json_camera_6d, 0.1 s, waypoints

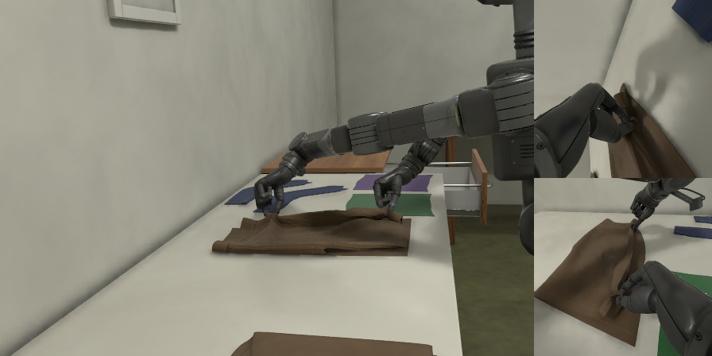R 327 87 1417, -8 88 -47, -98 2 21, 0, tips 14 44 124, 16 59 126, 7 45 63, -10 43 57, -22 42 52. L 5 105 1444, 0 92 -39, 99 -5 -11, 0, tips 17 -34 124, 18 -48 125, 6 -45 64, -10 -42 57, -22 -41 52. Base. Camera 1227, -7 -97 -21
{"right": {"position": [0.327, 0.087, 1.417], "rotation": [-0.200, -0.480, -0.854, -0.976, 0.024, 0.215], "gripper": 0.000, "thumb": [0.014, 0.044, 0.124], "index": [0.016, 0.059, 0.126], "middle": [0.007, 0.045, 0.063], "ring": [-0.010, 0.043, 0.057], "little": [-0.022, 0.042, 0.052]}, "left": {"position": [0.005, 0.105, 1.444], "rotation": [0.124, 0.387, 0.914, 0.992, -0.047, -0.115], "gripper": 0.000, "thumb": [0.017, -0.034, 0.124], "index": [0.018, -0.048, 0.125], "middle": [0.006, -0.045, 0.064], "ring": [-0.010, -0.042, 0.057], "little": [-0.022, -0.041, 0.052]}, "base": [0.000, 0.000, 0.000]}

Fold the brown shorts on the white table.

{"right": {"position": [0.328, 0.087, 1.417], "rotation": [-0.194, -0.481, -0.855, -0.978, 0.025, 0.208], "gripper": 0.027, "thumb": [0.015, 0.015, 0.123], "index": [0.015, 0.078, 0.125], "middle": [0.007, 0.044, 0.069], "ring": [-0.010, 0.040, 0.065], "little": [-0.021, 0.040, 0.059]}, "left": {"position": [0.005, 0.105, 1.444], "rotation": [0.136, 0.385, 0.913, 0.991, -0.041, -0.130], "gripper": 0.026, "thumb": [0.015, -0.016, 0.124], "index": [0.015, -0.079, 0.124], "middle": [0.006, -0.044, 0.073], "ring": [-0.010, -0.041, 0.062], "little": [-0.022, -0.040, 0.057]}, "base": [0.000, 0.000, 0.000]}
